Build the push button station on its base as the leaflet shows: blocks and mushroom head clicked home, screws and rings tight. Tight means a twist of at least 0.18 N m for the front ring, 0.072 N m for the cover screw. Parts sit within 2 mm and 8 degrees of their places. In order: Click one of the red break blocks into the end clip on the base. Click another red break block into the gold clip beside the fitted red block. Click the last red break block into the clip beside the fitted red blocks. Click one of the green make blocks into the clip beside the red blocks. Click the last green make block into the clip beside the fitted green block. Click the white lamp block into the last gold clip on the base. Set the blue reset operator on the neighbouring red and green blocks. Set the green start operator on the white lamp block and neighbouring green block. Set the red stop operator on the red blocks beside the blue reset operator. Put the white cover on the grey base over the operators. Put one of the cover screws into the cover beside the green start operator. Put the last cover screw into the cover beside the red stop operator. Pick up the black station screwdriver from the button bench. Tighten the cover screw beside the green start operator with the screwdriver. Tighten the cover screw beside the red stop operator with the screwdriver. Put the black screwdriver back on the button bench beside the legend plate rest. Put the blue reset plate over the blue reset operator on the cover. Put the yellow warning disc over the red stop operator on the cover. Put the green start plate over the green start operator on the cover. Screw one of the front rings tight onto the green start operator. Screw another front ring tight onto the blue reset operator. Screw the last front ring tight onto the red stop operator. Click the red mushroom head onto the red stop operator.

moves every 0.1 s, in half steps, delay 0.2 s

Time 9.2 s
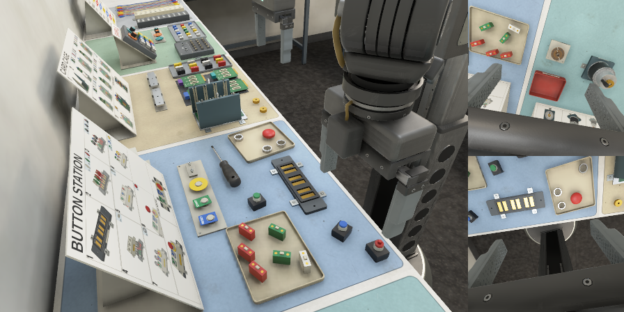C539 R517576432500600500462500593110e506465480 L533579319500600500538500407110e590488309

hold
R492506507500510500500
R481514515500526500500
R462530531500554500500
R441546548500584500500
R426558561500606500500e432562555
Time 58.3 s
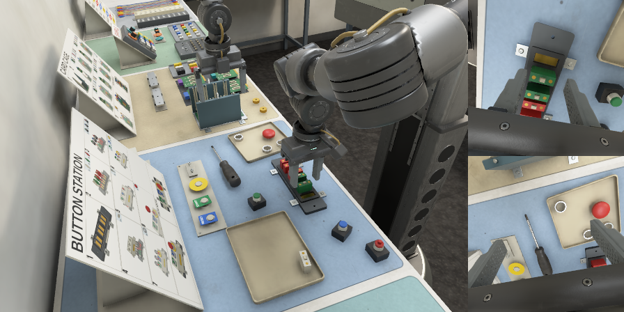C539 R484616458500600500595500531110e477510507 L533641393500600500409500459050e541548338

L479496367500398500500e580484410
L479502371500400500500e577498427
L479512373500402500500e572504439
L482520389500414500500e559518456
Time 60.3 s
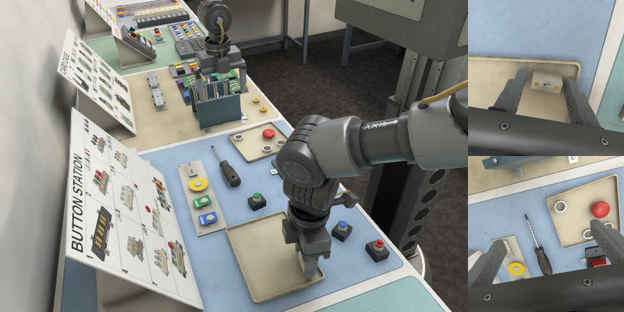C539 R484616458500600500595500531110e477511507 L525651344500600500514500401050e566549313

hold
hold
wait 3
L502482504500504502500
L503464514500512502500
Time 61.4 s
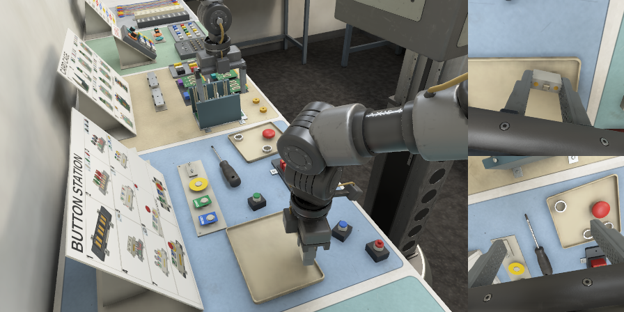C539 R484616458500600500595500531110e477511507 L526645348500600500502500400035e565546313

L529496628500606498500
L528502624500604500500
L526508615502596500500
L522514593500578500500
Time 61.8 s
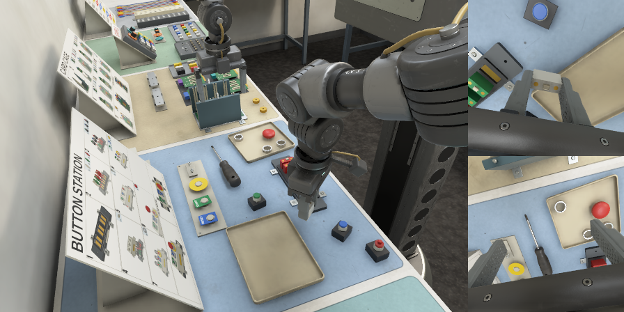C539 R484616458500600500595500531110e477511507 L531640372500600500437500422035e552543323

L514520557500548500500
L506522524500520500500
L500522504
L500520498
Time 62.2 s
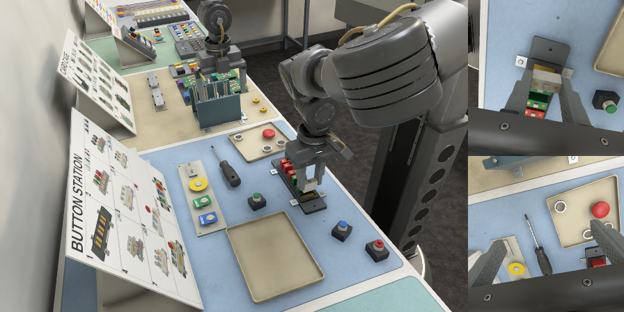C539 R484616458500600500595500531110e477511507 L535643391500600500406500467035e541547338

L500512498
hold
hold
hold
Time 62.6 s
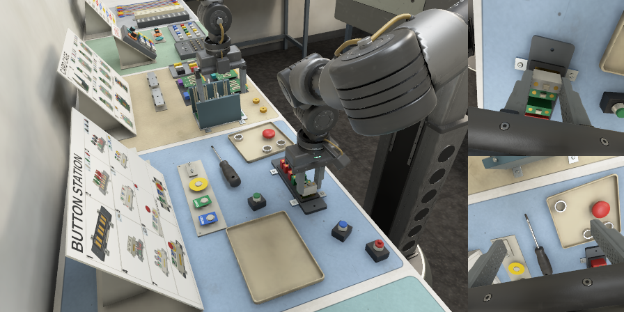C539 R484616458500600500595500531110e477511507 L535647392500600500405500469035e541550338

hold
L500502498e498494500
L500506498
L500512500
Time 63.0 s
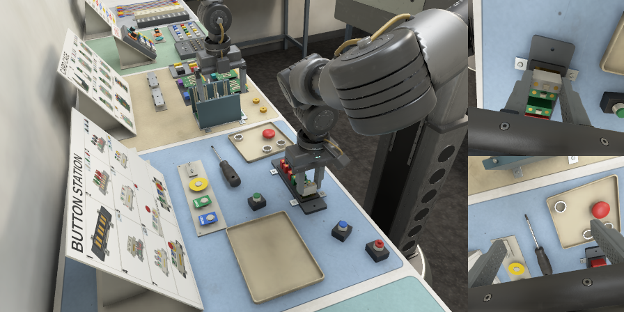C539 R484616458500600500595500531110e477511507 L535647392500600500405500469035e541550338

L500520502
L500522500
L500522500
L500522500
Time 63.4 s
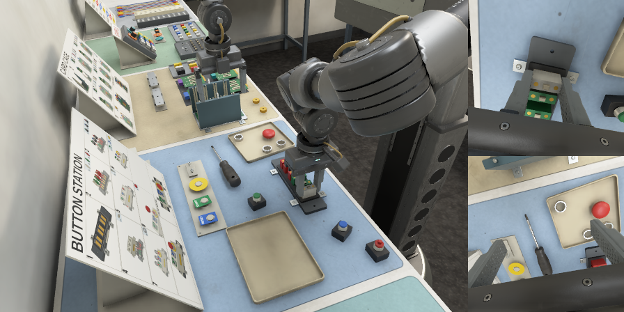C539 R484616458500600500595500531110e477511507 L535649392500600500405500469035e541551339

L500520500
L500510500
L500500500
L500496500
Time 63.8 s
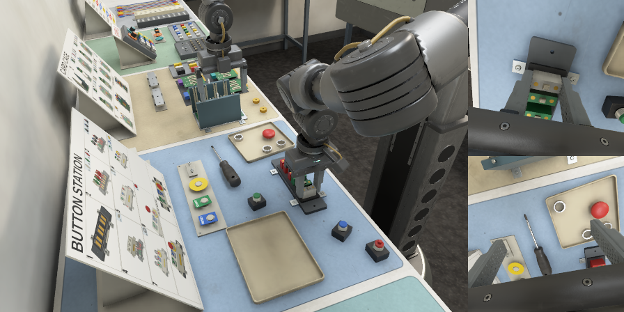C539 R484615458500600500595500531110e477511507 L535650392500600499405500469035e541552339

hold
hold
hold
hold
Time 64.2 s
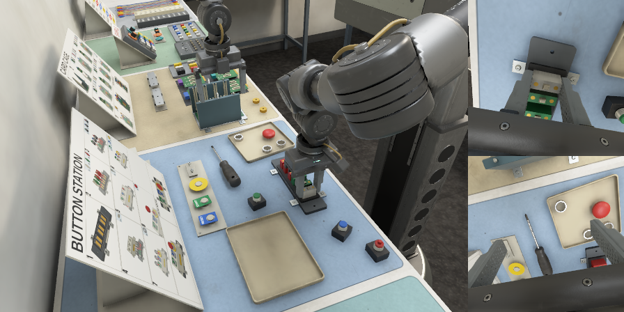C539 R483616458500600500595500531110e477511507 L535650392500600500405500469035e541552339

L500500500
hold
hold
hold
L500500500500500500515
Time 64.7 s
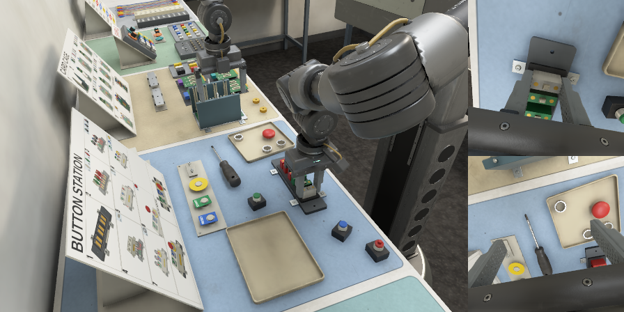C539 R484616458500600500595500531110e477510507 L535650392500600500405500469035e541552339

hold
hold
hold
hold
hold
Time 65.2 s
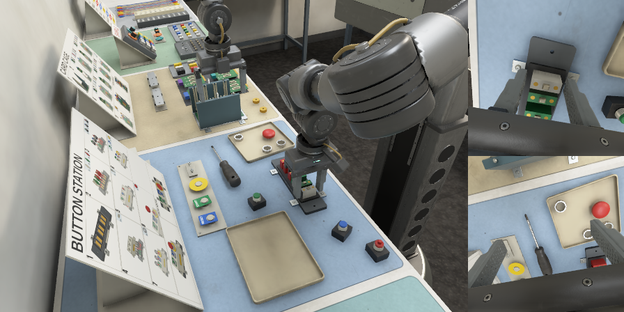C539 R484616458500600500595500531110e477511507 L535650392500600500405500469050e541552339

L500494500
L502478500
L505460490500512500496
L518448467502538500500
L528452440500566500500
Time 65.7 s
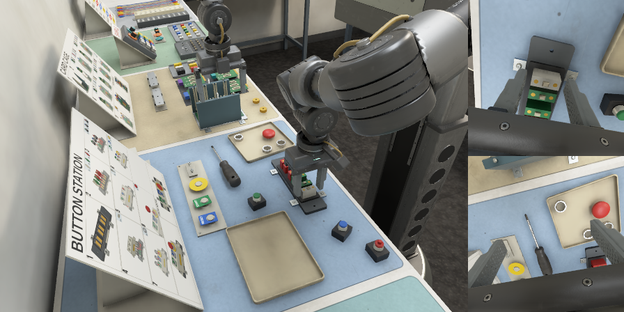C539 R484616458500600500595500531110e477511507 L535647392500600500405500469050e541550339

L541470419500590500500
L544490409500600500500e565472421
L544502409500602500500
L537508421500590500500
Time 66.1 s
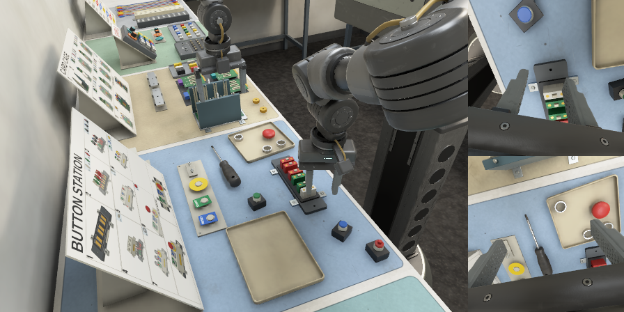C539 R484616458500600500595500531110e477511507 L541639379500600500402500519046e548542328

L526512446500564500500
L516514469500538500500
L507508487
hold
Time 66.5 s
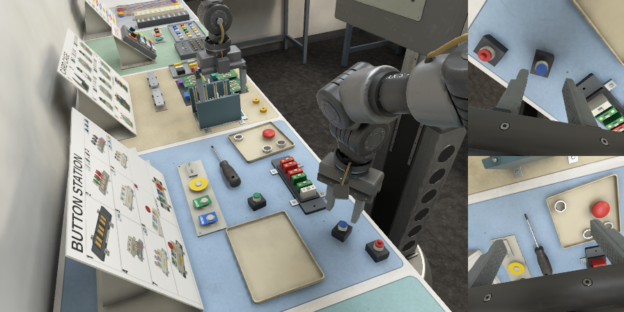C539 R484616458500600500595500531110e477510507 L548641365500600501426500567046e562540314

hold
hold
hold
L500514500
L500530502
